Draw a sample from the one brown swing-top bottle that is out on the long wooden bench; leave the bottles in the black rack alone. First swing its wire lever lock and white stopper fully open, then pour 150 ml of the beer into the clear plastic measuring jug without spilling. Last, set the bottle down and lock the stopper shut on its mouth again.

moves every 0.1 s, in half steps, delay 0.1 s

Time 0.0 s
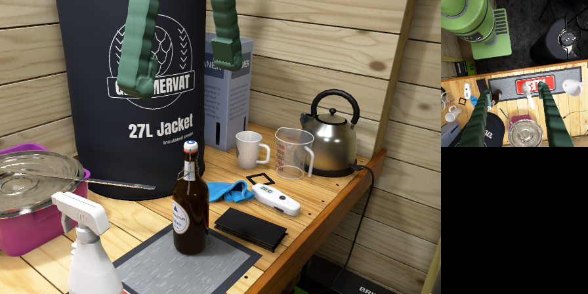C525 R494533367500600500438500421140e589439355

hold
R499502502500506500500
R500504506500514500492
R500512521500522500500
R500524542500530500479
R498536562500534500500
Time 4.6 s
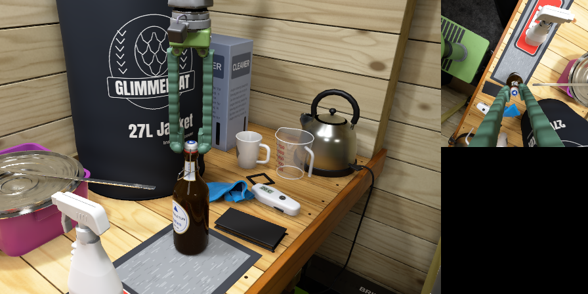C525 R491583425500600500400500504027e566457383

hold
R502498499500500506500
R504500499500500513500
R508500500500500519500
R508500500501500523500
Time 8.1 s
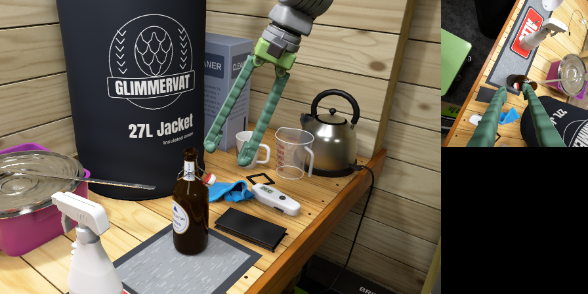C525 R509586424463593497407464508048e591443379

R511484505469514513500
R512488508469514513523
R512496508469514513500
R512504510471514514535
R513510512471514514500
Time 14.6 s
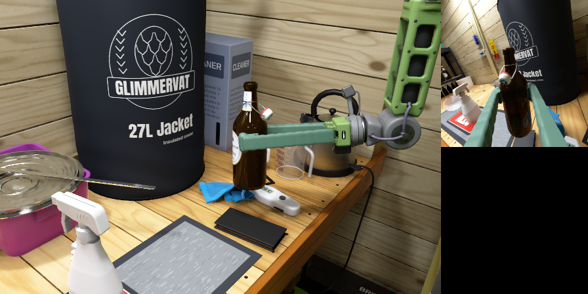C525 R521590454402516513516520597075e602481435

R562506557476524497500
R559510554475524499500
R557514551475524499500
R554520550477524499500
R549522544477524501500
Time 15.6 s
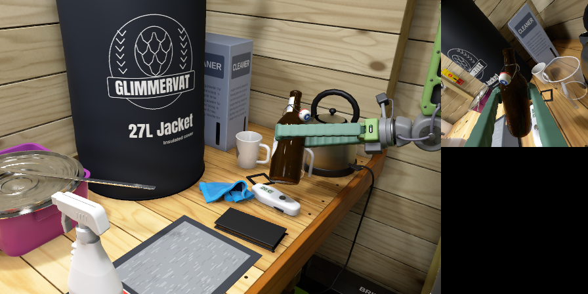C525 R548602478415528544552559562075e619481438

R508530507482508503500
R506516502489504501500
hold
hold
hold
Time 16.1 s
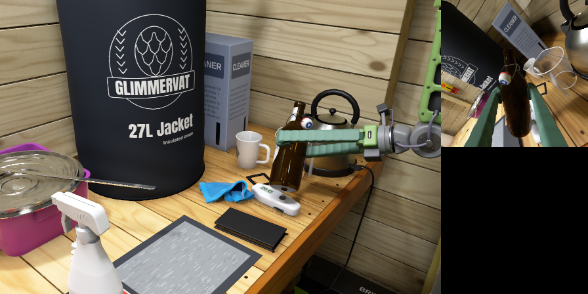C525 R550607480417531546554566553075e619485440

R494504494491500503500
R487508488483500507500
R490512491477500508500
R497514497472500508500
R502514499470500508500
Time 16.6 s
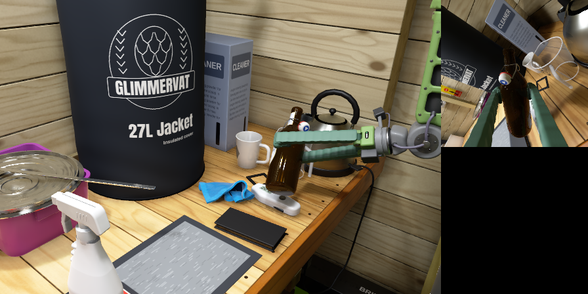C525 R548610478415532542550575543075e618486441

R504512501470500508500
R502506501470500510500
R502502501470500510500
R500498500472502508500
R501496498472502508500
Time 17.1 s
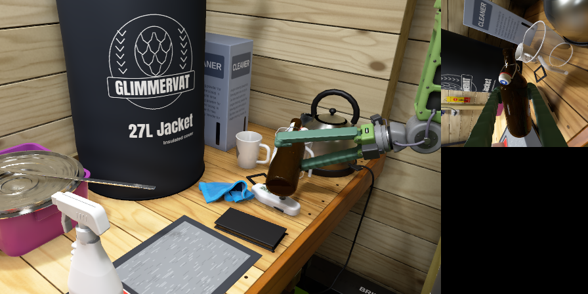C525 R548612479412535532543588521075e621487441

R501492498470500510500
R502488501470500510500
R502486501479500506500
R501488498486502504500
R501490498488502505500
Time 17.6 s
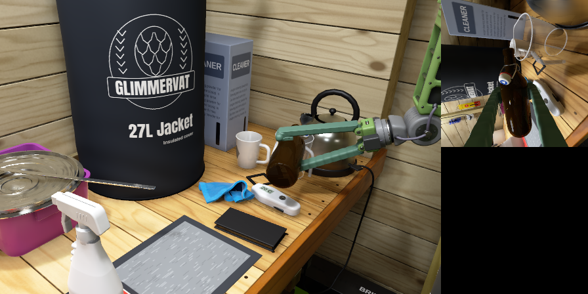C525 R548611479410535524536593500075e623486441

R501490498488500505500
R500490500488500505500
R500490500488500505500
R500488500489500503500
R502488501489500503500
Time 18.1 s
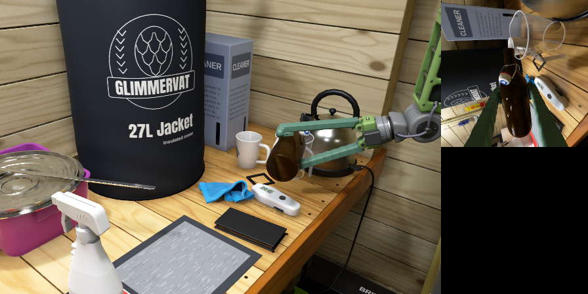C525 R548608478408534521532594489075e624486441

hold
R502494501498500501500
hold
hold
hold
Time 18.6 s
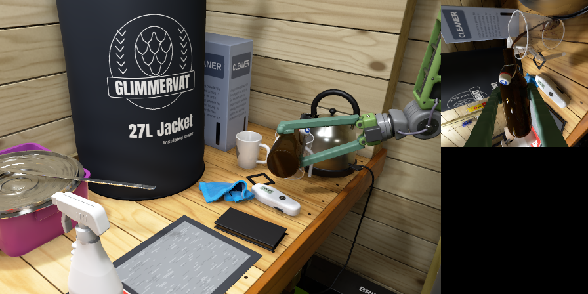C525 R548607478408534519531594486075e624485440

R500498500
hold
hold
hold
hold
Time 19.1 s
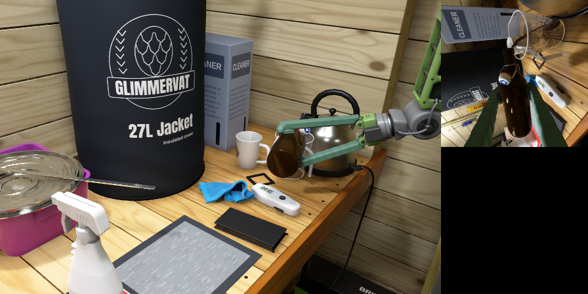C525 R548607479408534519531594486075e624485440

hold
hold
hold
hold
hold
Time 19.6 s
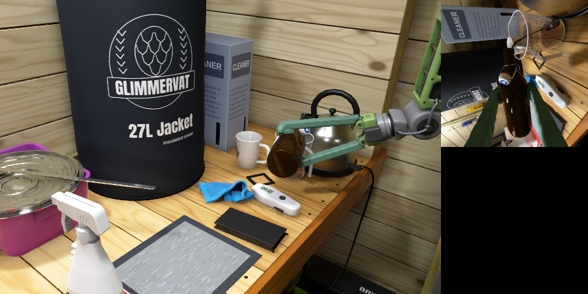C525 R548607479408534519531594486075e624485440

hold
hold
hold
hold
hold
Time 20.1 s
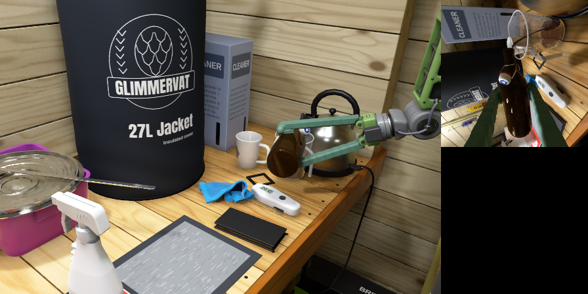C525 R548607479408534519531594486075e624485440

hold
hold
hold
hold
hold
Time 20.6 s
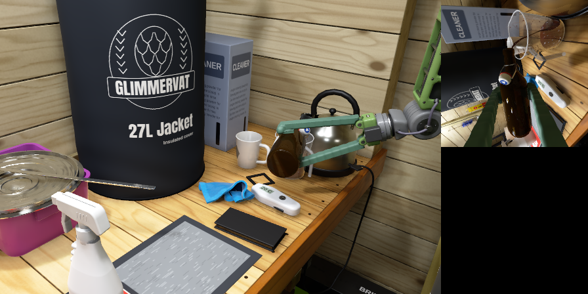C525 R548607479408534519531594486075e624485440

hold
hold
hold
hold
hold
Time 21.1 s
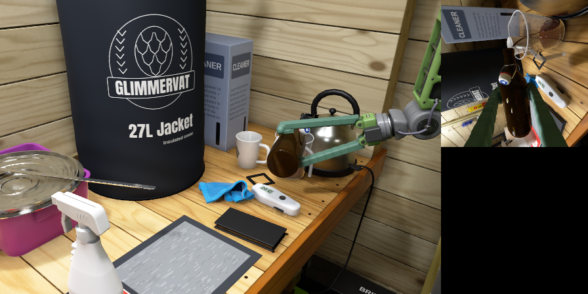C525 R548607479408534519531594486075e624485440

hold
hold
hold
hold
hold
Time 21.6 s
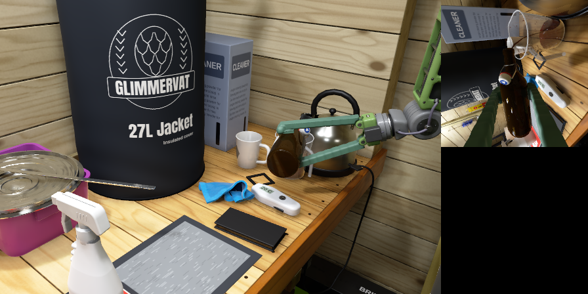C525 R548607479408534519531594486075e624485440

hold
hold
R502490501491500501500
R502484501486500504500
R502488501
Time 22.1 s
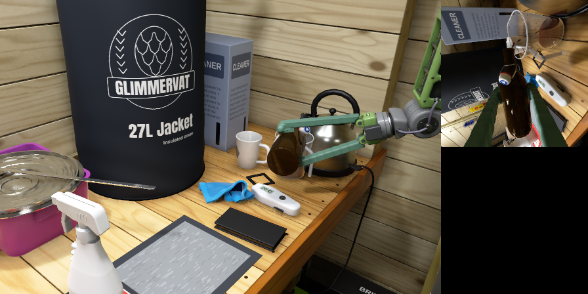C525 R548607479408534519531594483075e624485440

R500494500498500501500
hold
hold
hold
hold
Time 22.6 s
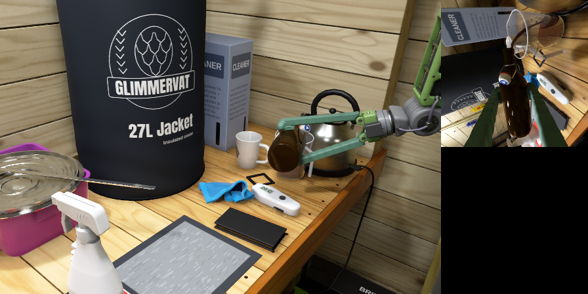C525 R548605479407533517530593480075e624484440

hold
hold
hold
hold
hold
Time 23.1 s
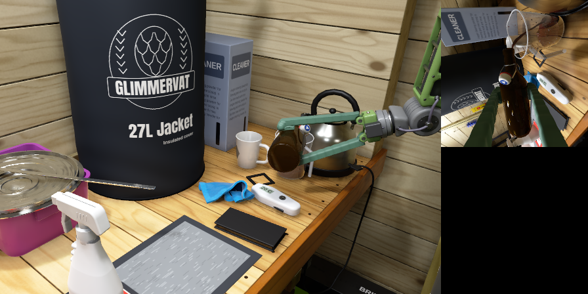C525 R548605479407533517530593480075e624484440

hold
hold
hold
hold
hold
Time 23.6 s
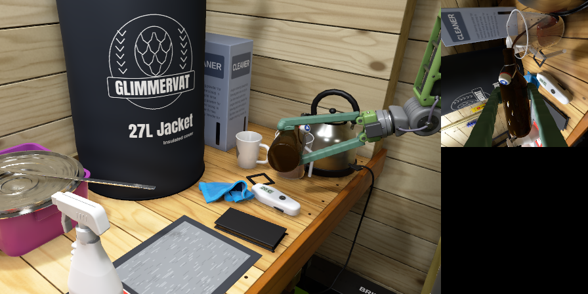C525 R548605479407533517530593480075e624484440

hold
hold
hold
hold
hold
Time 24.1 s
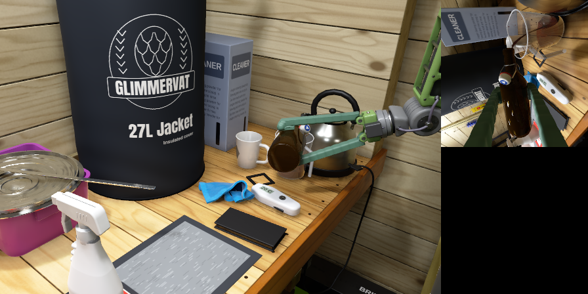C525 R548605479407533517530593480075e624484440

hold
hold
hold
hold
hold
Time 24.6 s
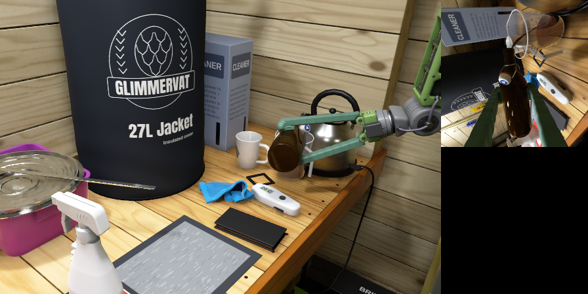C525 R548605479407533517530593480075e624484440

hold
hold
hold
R502500499500500500500
R501512498512500495500
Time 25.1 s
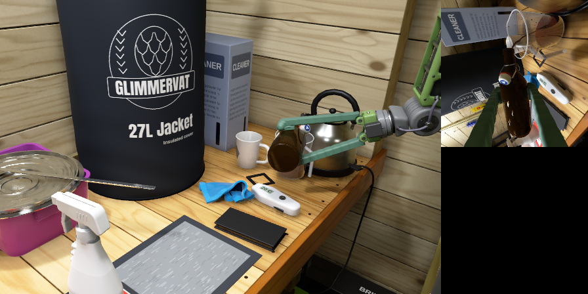C525 R548605479407533517530593480075e624484440

R499524498526500491500
R499526498530500490500
R501520498530500490500
R502514499530500490500
R500510500528500490500
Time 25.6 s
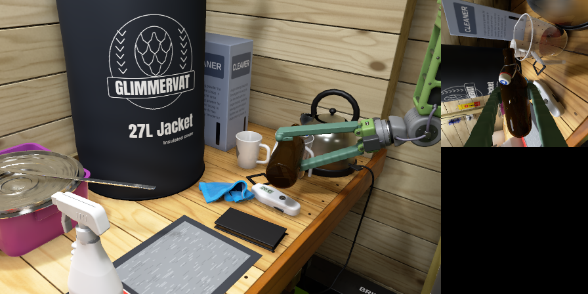C525 R548611479410535525536593501075e623487441

R500504500528498490500
R501498498528498490500
R502494501530500492500
R500490500530500492500
R501486498530498490500
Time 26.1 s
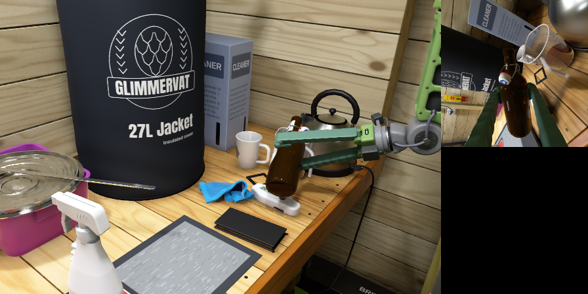C525 R548612479414534537546583531075e620487441

R499482496528498490500
R499480498523500492500
R500484500518500495500
R501486498516498496500
R501490498511498497500
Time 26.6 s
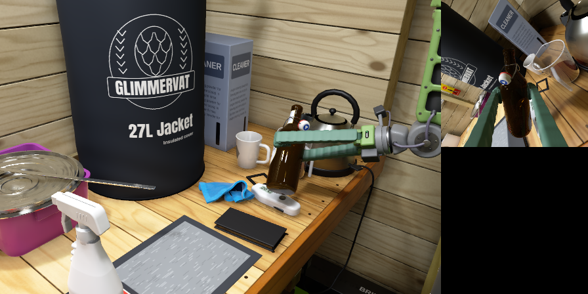C525 R548608478416532544552571548075e618485440

R500494500
R500496500502500501500
hold
hold
hold
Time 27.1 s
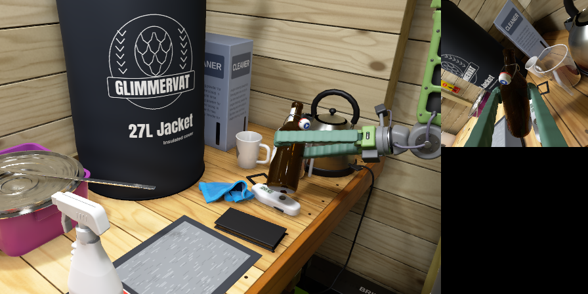C525 R548607478416530546553567553075e617485440

hold
hold
hold
hold
hold
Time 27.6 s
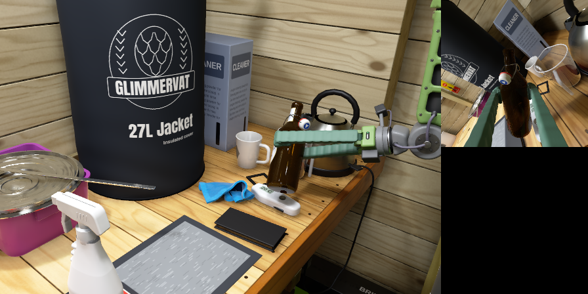C525 R548607478416530546553567553075e617485440

hold
hold
hold
hold
hold
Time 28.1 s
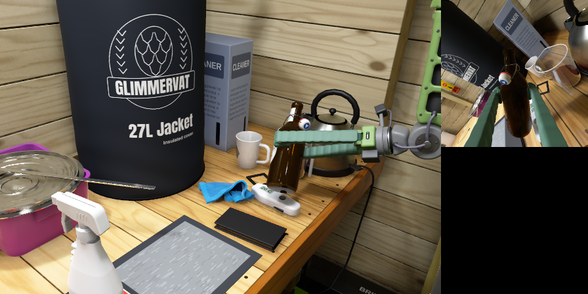C525 R548607478416530546553567553075e617485440

hold
hold
hold
hold
hold
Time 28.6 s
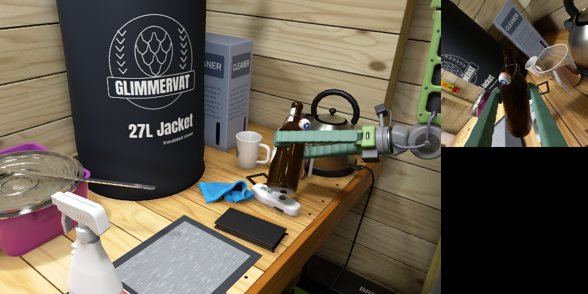C525 R548607478416530546553567553075e617485440

hold
hold
hold
hold
hold
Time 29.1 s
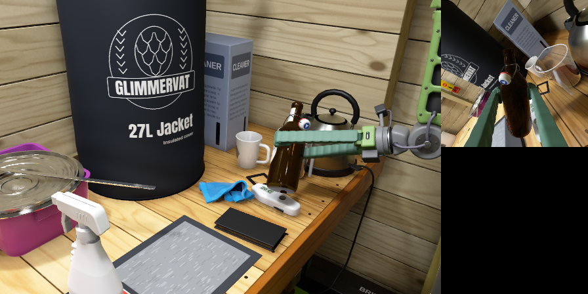C525 R548607478416530546553567553075e617485440

hold
hold
hold
hold
hold
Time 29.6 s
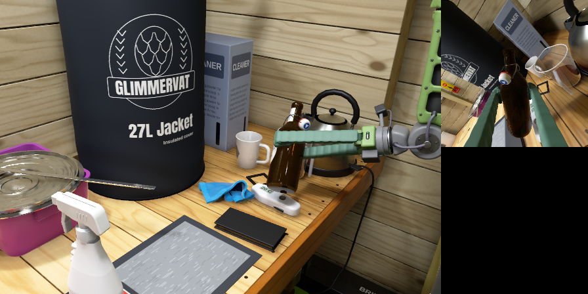C525 R548607478416530546553567553075e617485440

hold
hold
hold
hold
hold
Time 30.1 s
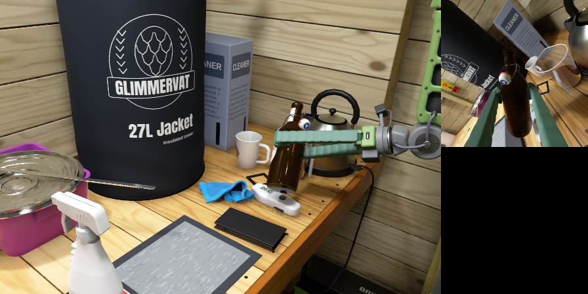C525 R548607478416530546553567553075e617485440

hold
hold
hold
hold
hold
